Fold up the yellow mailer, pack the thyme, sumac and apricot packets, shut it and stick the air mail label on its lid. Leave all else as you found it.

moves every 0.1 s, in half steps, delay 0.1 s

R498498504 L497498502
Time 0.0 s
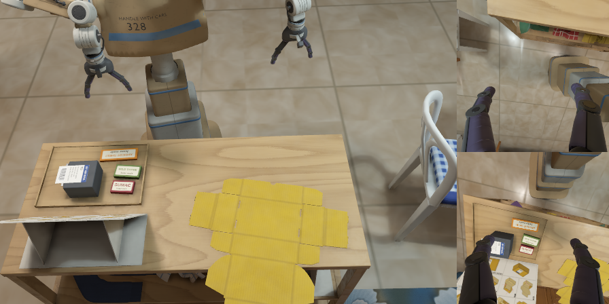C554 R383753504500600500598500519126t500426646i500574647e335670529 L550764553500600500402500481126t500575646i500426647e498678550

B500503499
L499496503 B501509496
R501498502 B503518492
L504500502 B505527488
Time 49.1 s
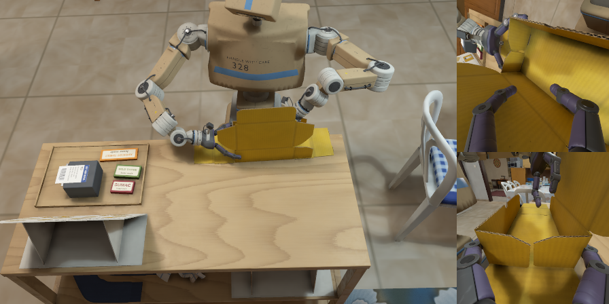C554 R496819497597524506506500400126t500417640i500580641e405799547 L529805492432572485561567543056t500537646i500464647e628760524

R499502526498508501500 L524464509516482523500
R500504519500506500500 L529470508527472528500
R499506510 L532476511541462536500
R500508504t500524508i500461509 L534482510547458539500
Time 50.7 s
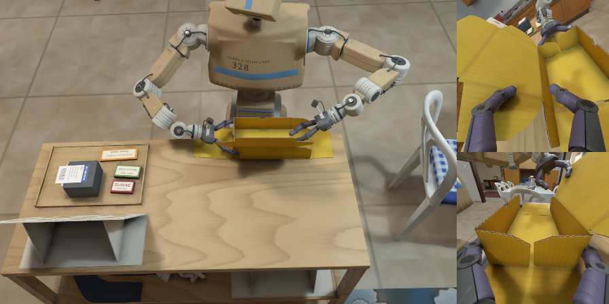C554 R496819500597524500500500400126t500417640i500580641e403802552 L553798485413544477501548588057t500536646i500462647e652772548

L593506526516500514500i500501500
L577530507526500519500i500503500
L549556492539500526500
L524574481547500528500
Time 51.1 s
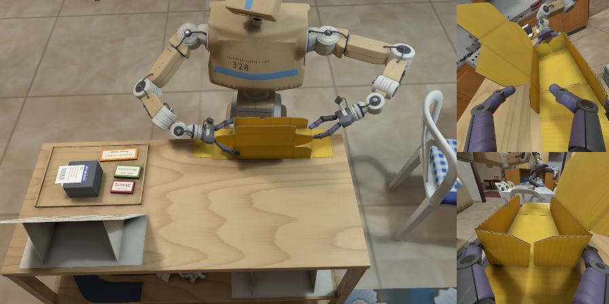C554 R496819501597524500500500400126t500417640i500580641e403802551 L570801489409537481496536593057t500536646i500462647e656773557

L507578477548500525500
L498552485531500516500
Rt500523508i500459509
hold
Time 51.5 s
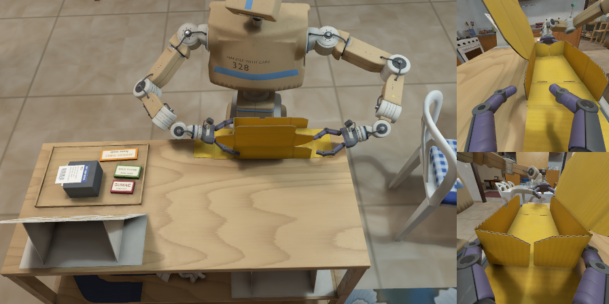C554 R496819500597524500500500400126t500417640i500580641e403802552 L573816485403524492492503600055t500536646i500464647e652781550

hold
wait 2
L498496501500500500500
L497496502
hold
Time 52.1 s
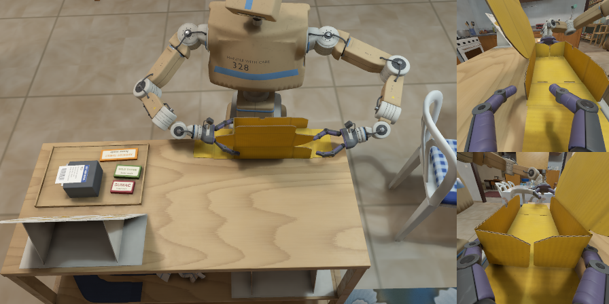C554 R496819500597524500500500400126t500417640i500580641e403802551 L573816485403524491492504600055t500536646i500464647e652781550

hold
L499496503
Rt500522508i500458509
R498510504498498501500 L494506501502500499500
R498510504498494501500 L485526502504500500500e492506486
L469534503507502500500
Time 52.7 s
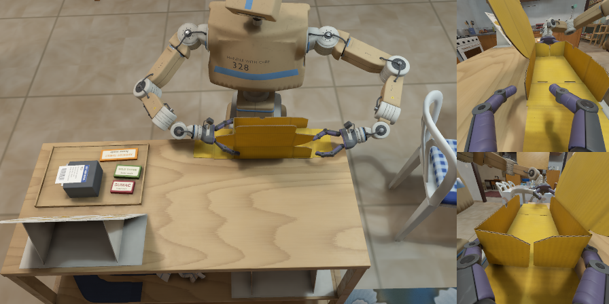C554 R496819500597524501501500400126t500417640i500580641e403802551 L572817485403524492492502600055t500536646i500464647e652781550

L444516501
L439502518
L463498558500502500500
R498510504 L473498582500504500500
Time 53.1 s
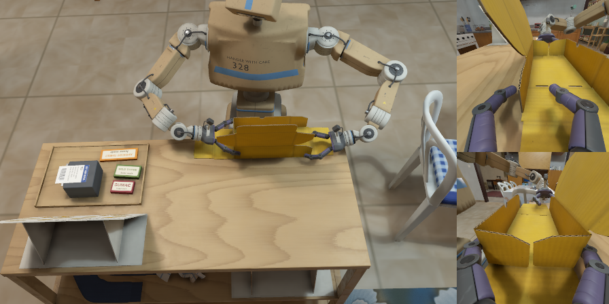C554 R496819500597524503503500400126t500416639i500580641e403801550 L562821488403524494493500600055t500536646i500464647e649784546

L457498580498504501500
L437498562500498500500
L431498533500486500500
L429498510500474500500i500505499
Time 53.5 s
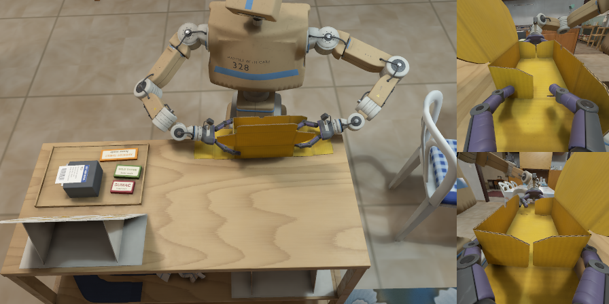C554 R496819500597524503503500400126t500416639i500579641e403801550 L550821503404524489489500599059t500536646i500460647e653785553

R499510503500500500500t500517506i500468508 L431498490500468500500i500506500
Rt500510504i500480507 L437496477500466500500t500497500i500504500e479526473
Rt500504502i500490505 L449494466498466501500t500494499i500508499e473526467
Rt500501501i500494503 L473496474500478500500t500501500i500498500
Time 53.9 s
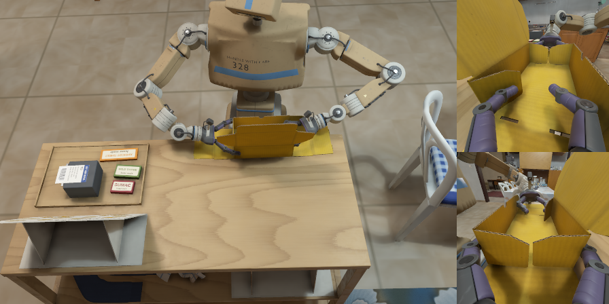C554 R496819500597524503503500400126t500415638i500579641e404801550 L538821499408525470469500595051t500535646i500467646e650789550

Rt500503502 L518498510500508500500i500495500
Rt500513506i500479507 L555498532499530498500i500492501
Rt500524509i500462508 L574498533500534500500i500493501
Rt500525509i500459508 L579500522500530500500
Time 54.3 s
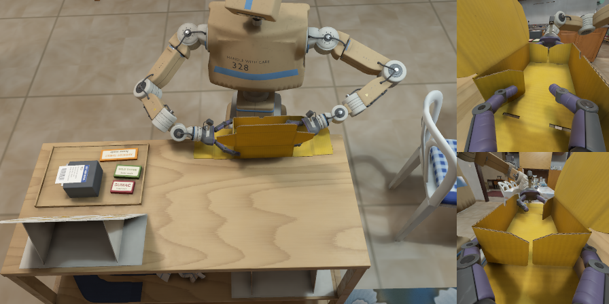C554 R495820500597524503503500400126t500414638i500580641e404801550 L544821501406525476476500597055t500536646i500465646e651787551

Rt500526509i500459508 L579498515500526500500i500499500
Rt500529512i500458511 L584496515500522500500i500502500
Rt500522510i500470510 L589496519
Rt500516508i500478509 L586498530500506500500
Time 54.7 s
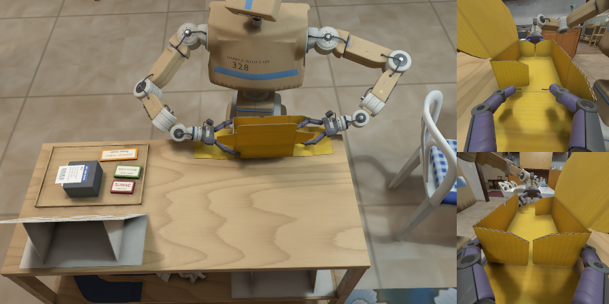C554 R495820500597524504504500400126t500415640i500580642e404801550 L564821505403525492492500600056t500536646i500464647e657779561

Rt500524510i500466510 L575498550500508500500
Rt500535511i500448509 L554498570500514500500
Rt500536512i500447509 L526498585501520502500
Rt500536511 L506496595501522502500
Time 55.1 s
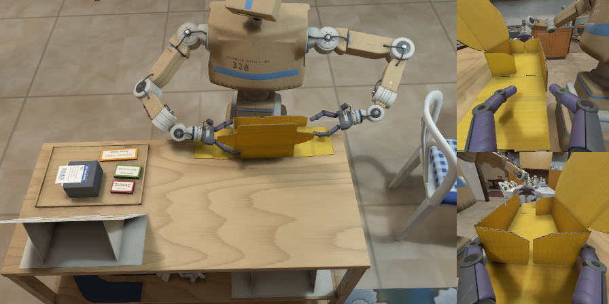C554 R495820500597524503504500400126t500415640i500579643e404801550 L576821516403525498498500600055t500536646i500464647e660774569

L492496594500524500500
L468498575500520500500
L436498541
L430498500
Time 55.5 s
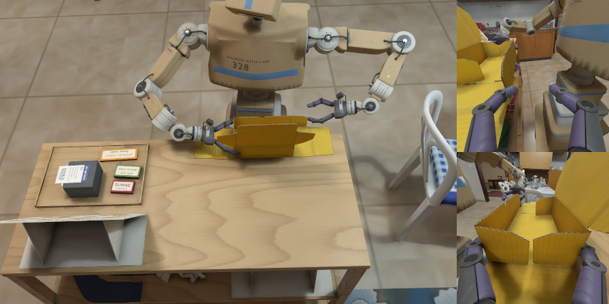C554 R495820500597524504504500400126t500415640i500579643e404801550 L569821534404524512512500599055t500536646i500464647e660772572

L459496464500496500500
L483498445500488500500
L481498441500484500500
Rt500534511i500449509 L466498448500482500500
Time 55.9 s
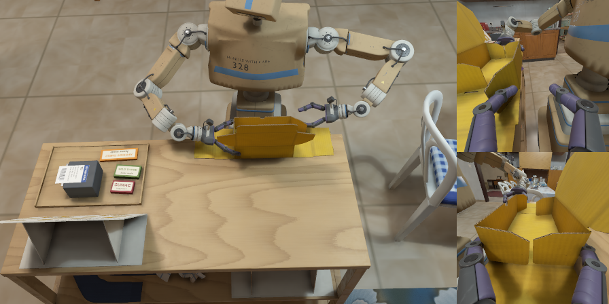C554 R496820500597524503503500400126t500415640i500580642e404801550 L562821523403524506506500600054t500536646i500466647e659777566

L453498458499482498500i500498500
Ri500450509 L446498472499486498500
Rt500533511i500451509 L443498490500490500500i500496500e485520467
R501504506 L439496507i500492501e485518467
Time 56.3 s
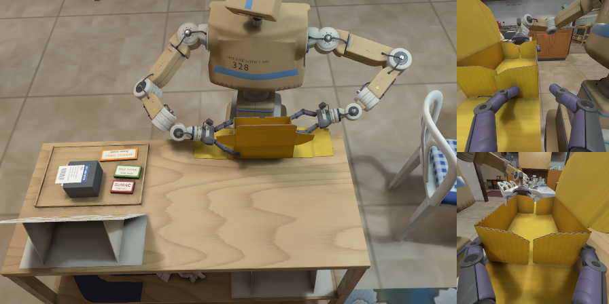C554 R495820500597524503503500400126t500415640i500580643e403801550 L551821516403524495495499600051t500536646i500469645e656782560

Ri500452509 L440496520i500492502
L449496531
L460496543500502500500
Ri500450509 L488498526i500501500
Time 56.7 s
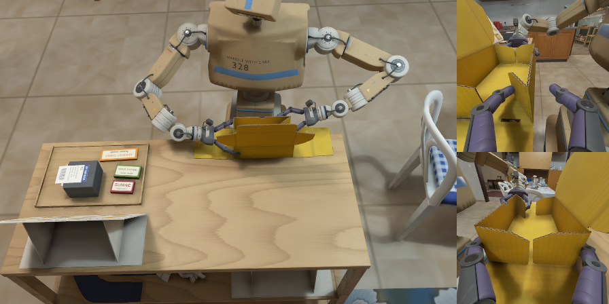C554 R495820500597524503503500400126t500415640i500579643e404801550 L541821521403524495495499600059t500536646i500461647e654785556

Rt500535511i500449509 L535498484498498501500
L577498461498494501500i500503500
L598496476500494500500i500503500
L605496495498496501500i500503500
